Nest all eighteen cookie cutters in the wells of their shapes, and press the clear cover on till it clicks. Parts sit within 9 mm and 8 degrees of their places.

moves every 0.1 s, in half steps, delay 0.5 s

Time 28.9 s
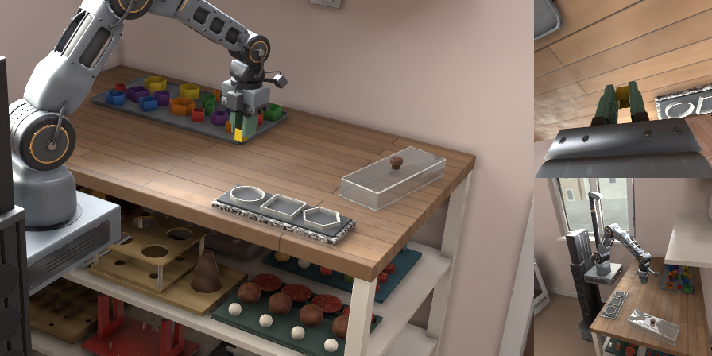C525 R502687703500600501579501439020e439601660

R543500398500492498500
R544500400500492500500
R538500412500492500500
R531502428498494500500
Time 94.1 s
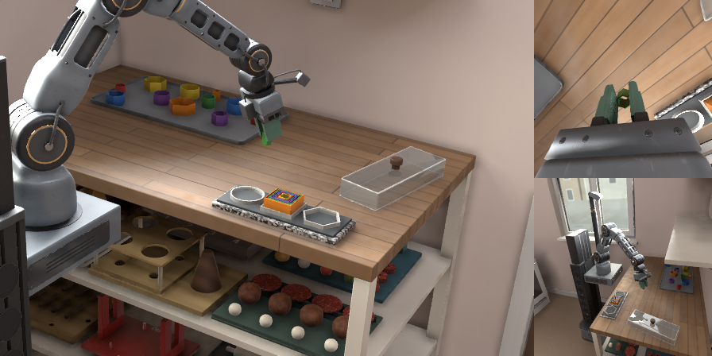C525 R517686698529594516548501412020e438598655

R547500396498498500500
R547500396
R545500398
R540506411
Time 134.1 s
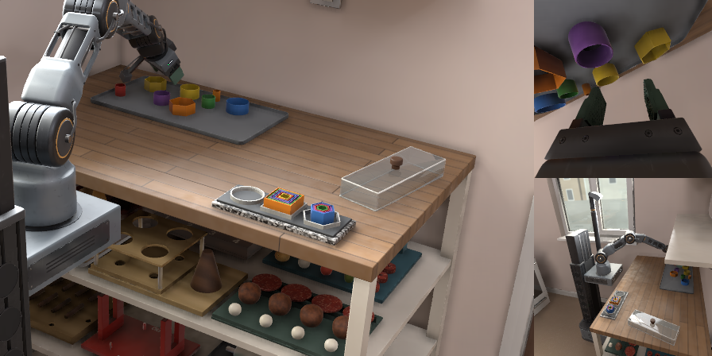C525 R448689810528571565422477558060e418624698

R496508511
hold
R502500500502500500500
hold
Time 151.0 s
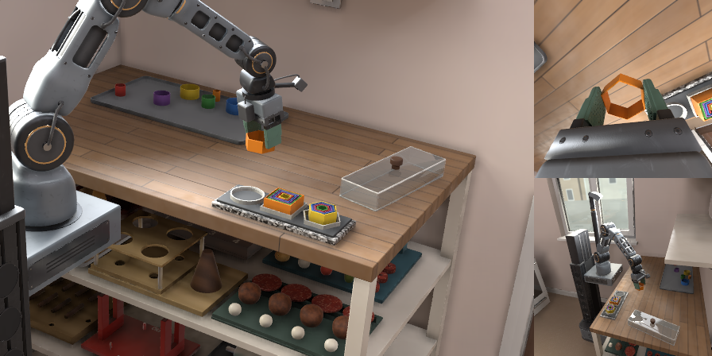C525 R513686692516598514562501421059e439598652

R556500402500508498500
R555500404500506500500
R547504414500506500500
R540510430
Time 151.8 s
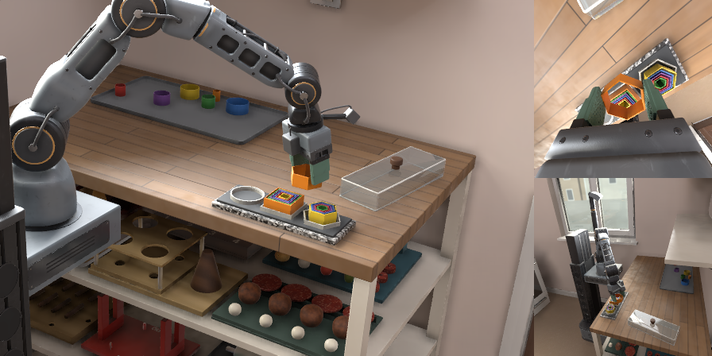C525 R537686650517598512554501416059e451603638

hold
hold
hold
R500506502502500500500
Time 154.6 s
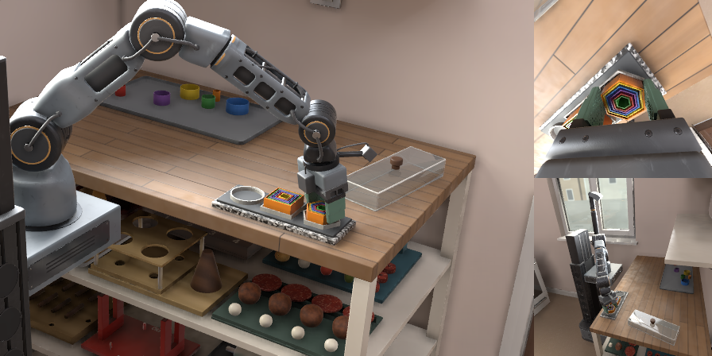C525 R544699637518598511551500414064e460611633

R494458518504506501500
R486472540507514503495
R477488562511524504500
R471496584515532505500
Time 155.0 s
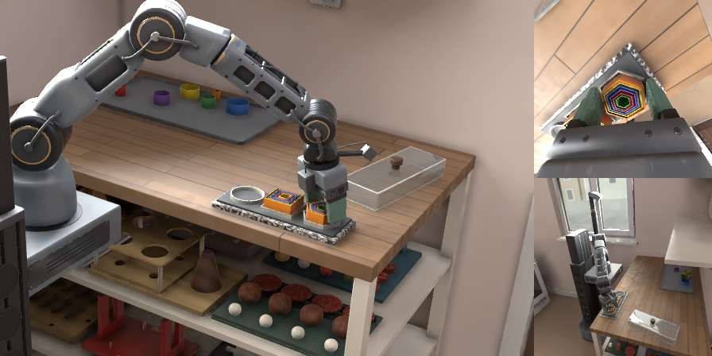C525 R544698637518598511551500414067e460611633

R464498598520536506495
R462500607520540506500
R460500609520540508495
R461500611520540508500
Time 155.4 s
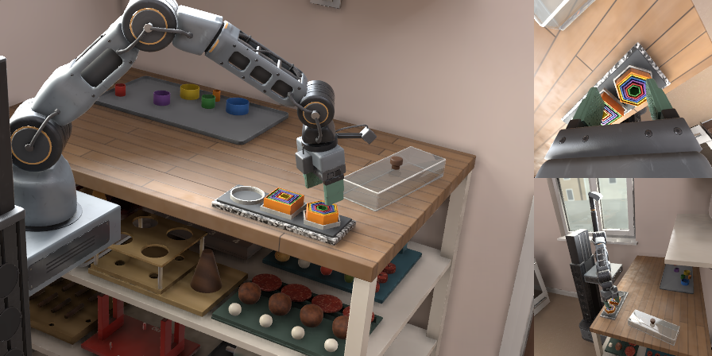C525 R542690643518597513545504411062e456607634

R460498609523540509495
R460498609523540511500
R460500609523540511500
R461500611521540512500
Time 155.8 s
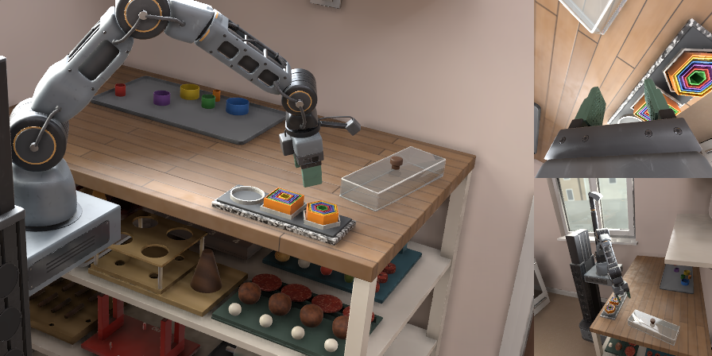C525 R534690664519596521518518403059e451604641

R460498609521538514500
R462498609521538514500
R462498609522538516500
R460500609522538516495
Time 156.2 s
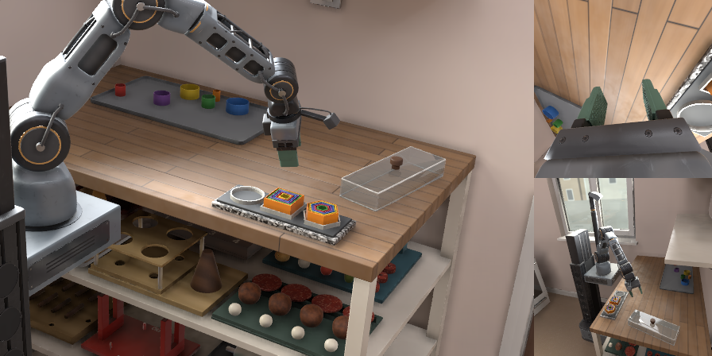C525 R526690688520593531488533407057e447602648

R462500609522538518495
R462498609522536518495
R462498609523536520495
R463498611525536519495
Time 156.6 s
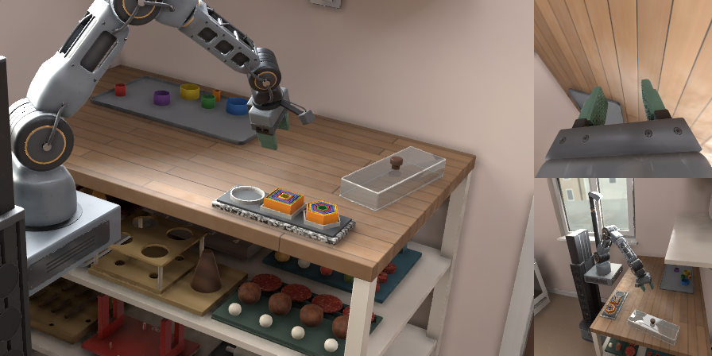C525 R518690711521590539459544420051e444602656

R462498609523536520495
R460498609523534520495
R460498609523534522495
R463498611524534523495
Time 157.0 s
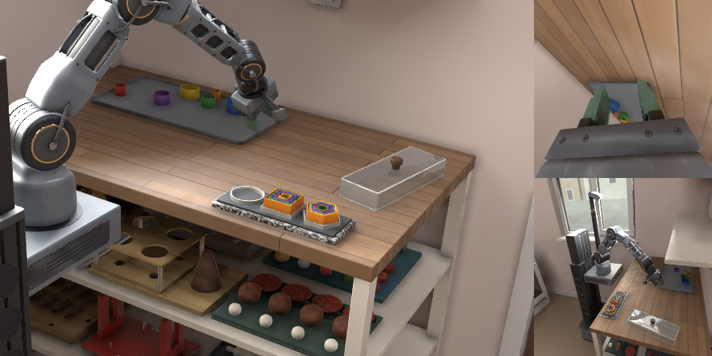C525 R510690735521586547433548443042e442604664

R463498611524534523497
R463498611524532523500
R463498611524530525500
R462498609522530528500
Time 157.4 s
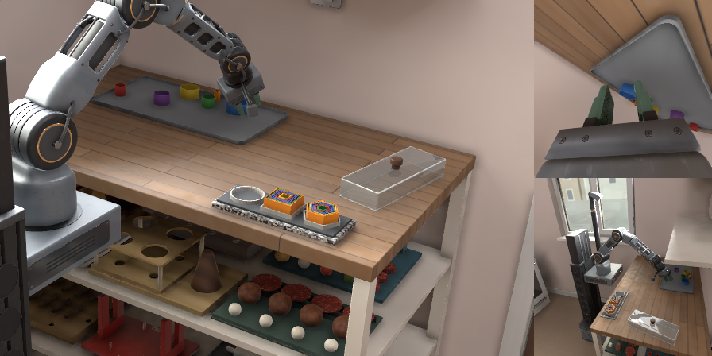C525 R501689758522580555415544470032e440609674

R462498609522530528500
R465500602522528524500
R470506588519524520500
R478510566514518517500
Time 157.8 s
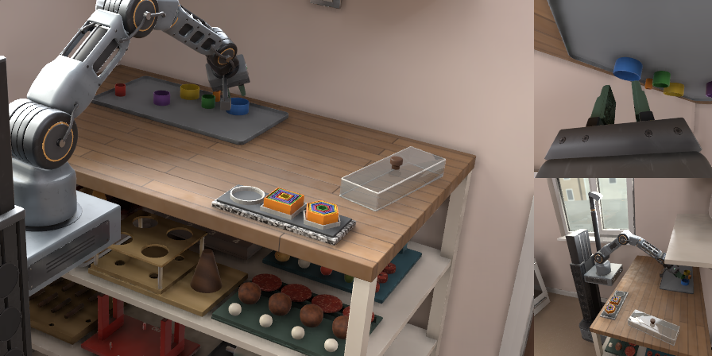C525 R493689782523574563405530499028e438617685

R487514544511512512500
R493514524508506507500
R498508511
R501502504
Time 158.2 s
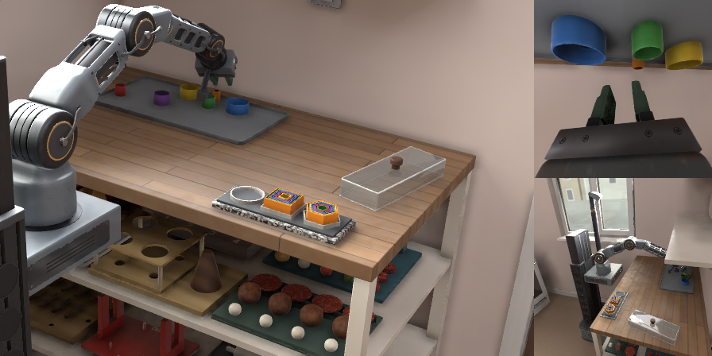C525 R485689804523569569403509523028e436631696

hold
hold
hold
R502512498500502500500
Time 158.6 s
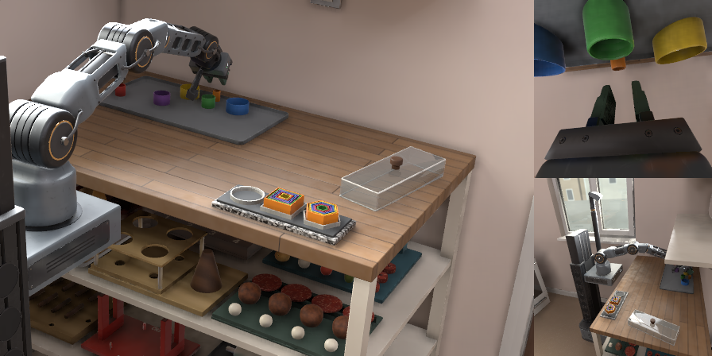C525 R482692812523566572405500530028e435642701

R503526497
R502536498
R502538498500500500495
R500528500
R500514500500500500495
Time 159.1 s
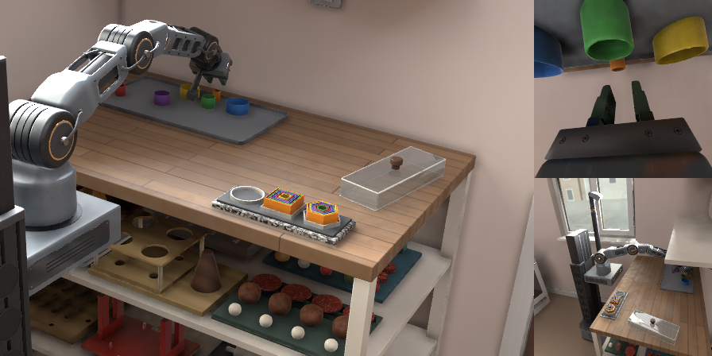C525 R482692813523566572405500530028e435643702

R500504500
R500502500500500500495
hold
R500500500500500500495
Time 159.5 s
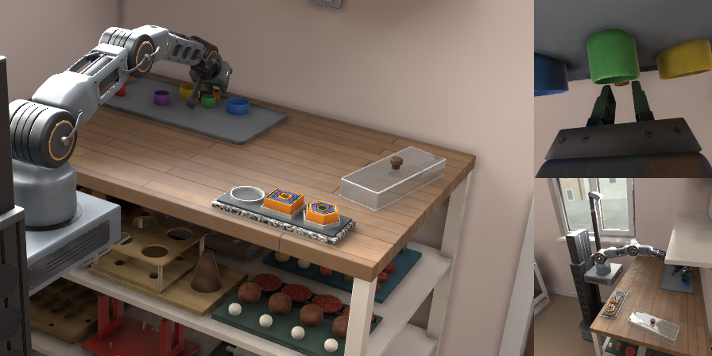C525 R483698812523566572405500531028e435645702

hold
R500500500500500500495
hold
R500500500500500500495
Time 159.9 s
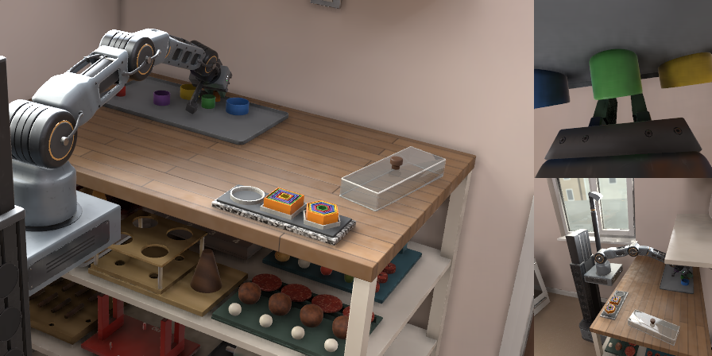C525 R483700812523566572405500531023e435646703

hold
R500500500500500500504
R500488500
R500468500
R502452491
R504448481
R506452462500502500500
R511460436
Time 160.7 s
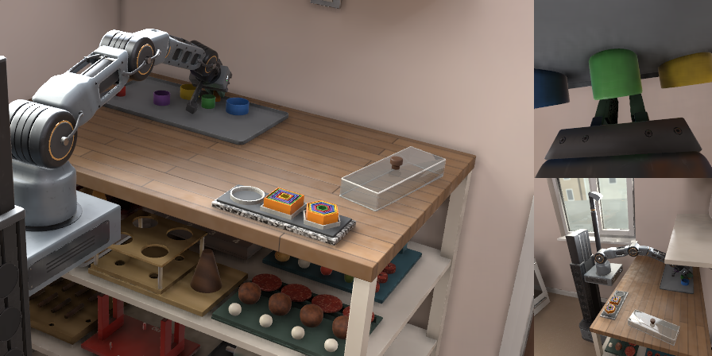C525 R483700812523566572405500531020e435646703

R514466413498504500500
R517474398498504500500
R517484392498504500500
R518494387498504500500
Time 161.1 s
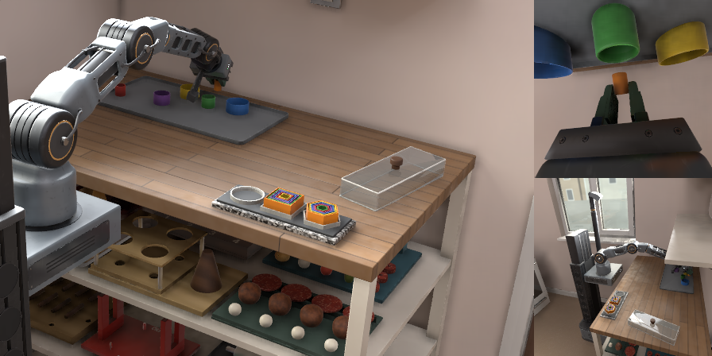C525 R483691810523565572405500531020e435640701

R518500387498504500500
R518502387498504500500
R518504386498504500500
R518504386498504500500
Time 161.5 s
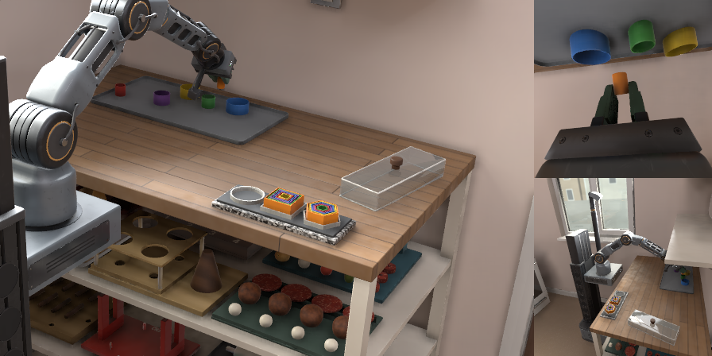C525 R486684791525565571406500534020e434620690

R518504387500504500500
R516502388500504500500
R516502388
R517502390498504500500
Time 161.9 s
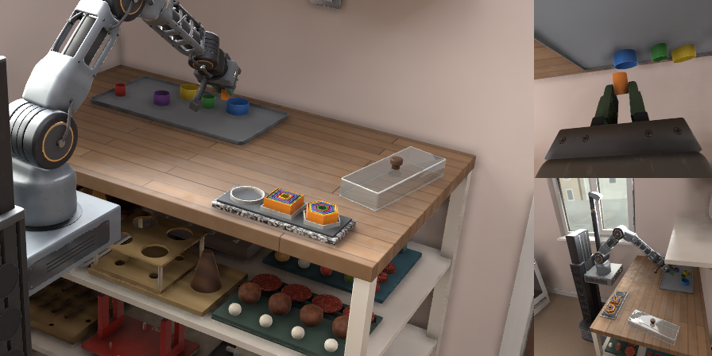C525 R489683767527566570407500536020e433607676

R519502389
R519500389500504502500
R519500389500504502500
R517500392500504500500
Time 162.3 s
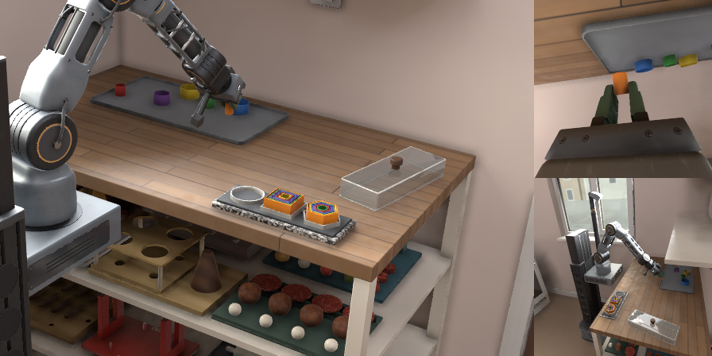C525 R493683743530565570408500539020e432599663

R517500392500504500500
R519500389500504500500
R521502389500504500500
R521500389500504500500
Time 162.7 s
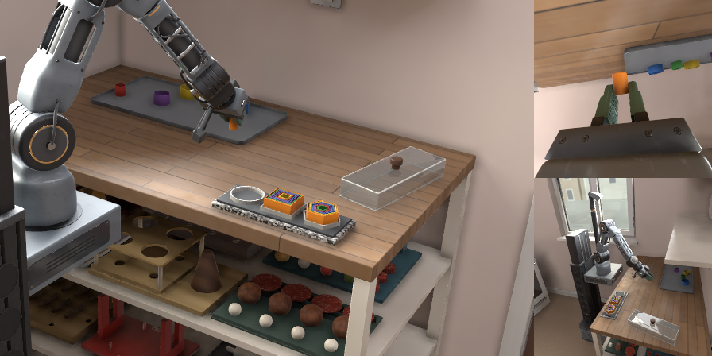C525 R497683719531566569409500542020e429594652

R519500389500504500500
R519500389500504500500
R519504398
R518508412498502500500
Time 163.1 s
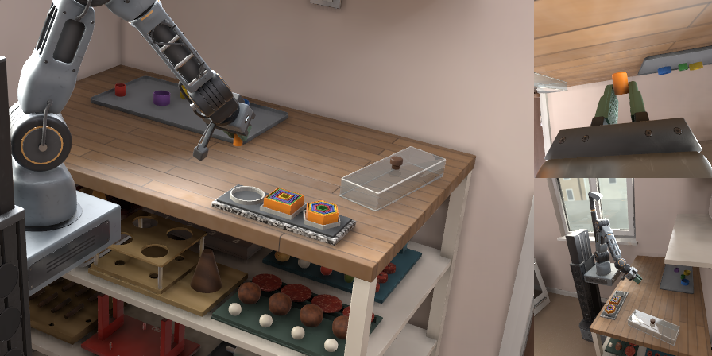C525 R500683696534565568410500545020e427591643

R514512433498502500500
R509516455500502500500
R505514474500502500500
R504508489
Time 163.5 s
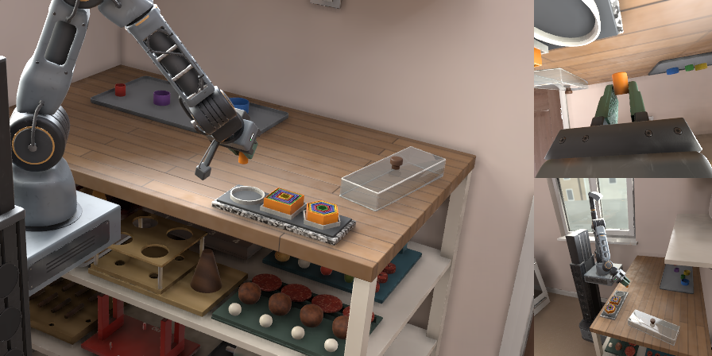C525 R503683672536565567412500547020e426590636

R502504498
hold
hold
hold
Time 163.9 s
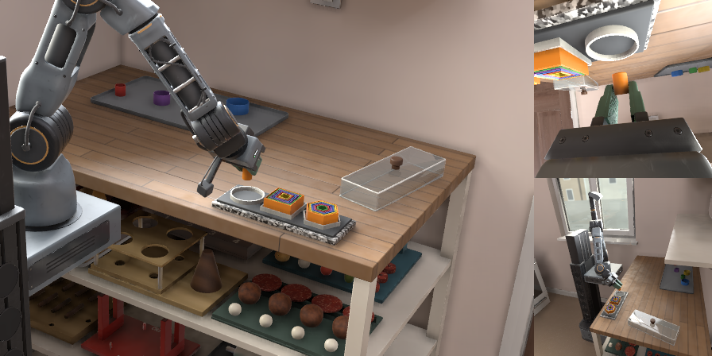C525 R506686659537565566413500548020e429592632

R503506503
R504516507500500502500
R503532505
R500544502
R498540500
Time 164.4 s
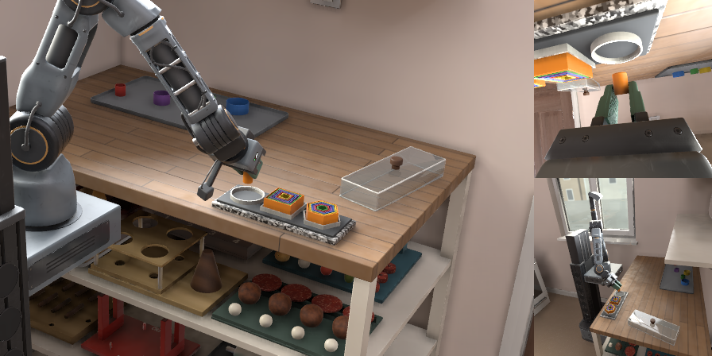C525 R506687659537566566413500549020e430592631

R498524500
R500510500
hold
hold
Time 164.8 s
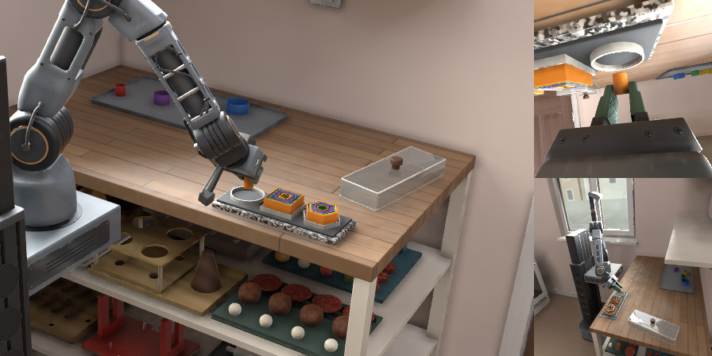C525 R507692660536566566413500549020e434593631

R500502500500500500510
R500502500500500500508
hold
hold
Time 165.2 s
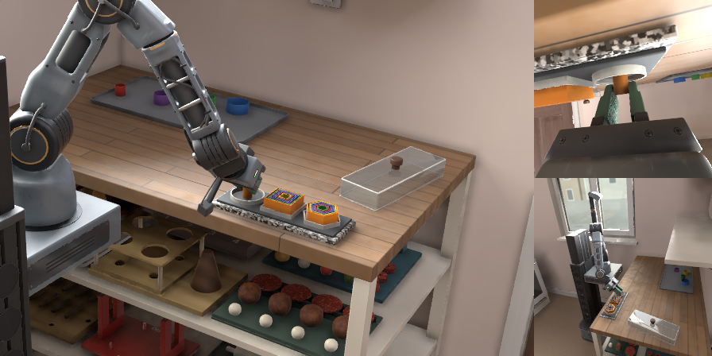C525 R506696660537566566413500549020e438595631

R500486500
R500466500
R497458505498498498508
R491466514495494495500
R481480533489484488500
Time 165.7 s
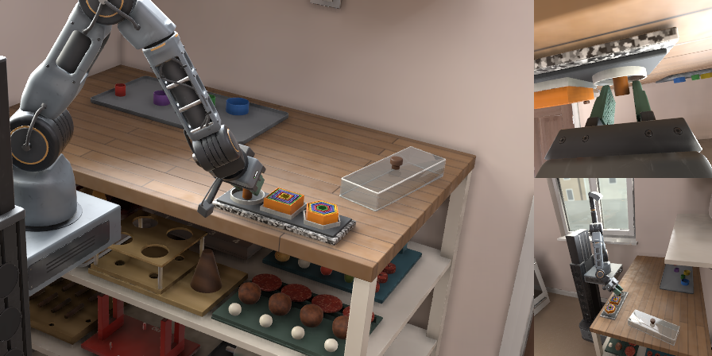C525 R506697660537566566413500549030e439595631

R469492554483474479500
R459498573478466472500
R449500585475458469500
R444502590474454467500
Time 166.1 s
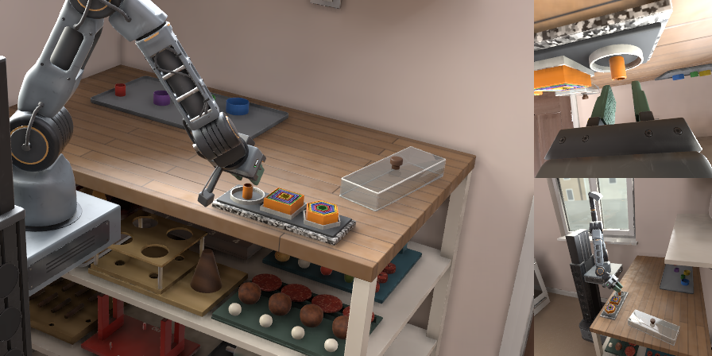C525 R506690660536566566412501548028e434593631

R442502592474452467500
R444500592474452467500
R444500592475450469500
R445500594475450469500
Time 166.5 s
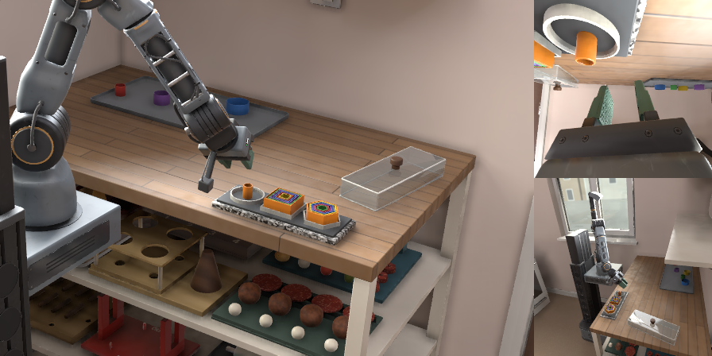C525 R499688673534569563406521528036e427591635

R445502594475450469500
R445500594477448470500
R445500594477448470500
R445500596479448470500
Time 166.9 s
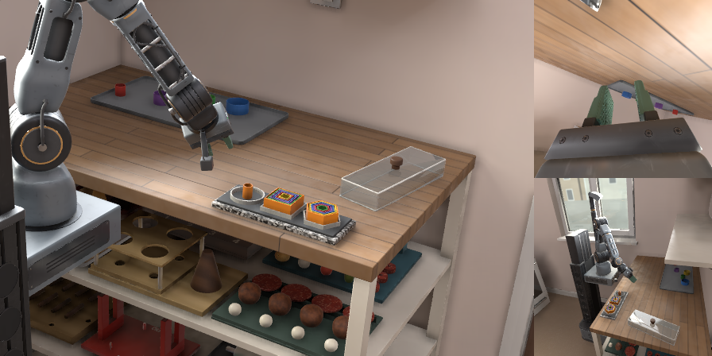C525 R487689693530574561412546489036e420589640

R445500596479446472500
R447498596482446473500
R445498596482446473500
R443500596482446473500
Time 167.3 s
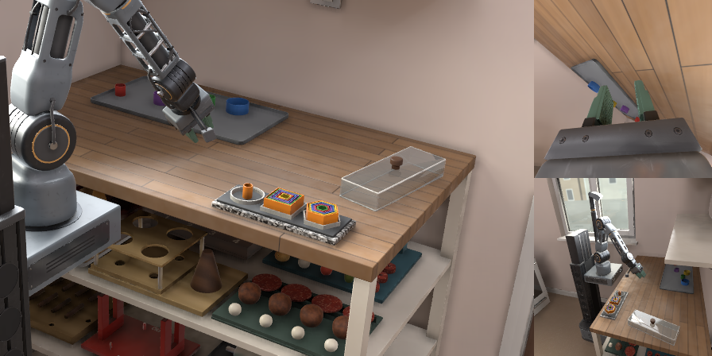C525 R475689713526578557436558450036e418589645

R443500594482444475500
R443500594482444475500
R443500594482444475500
R445500594484444475500
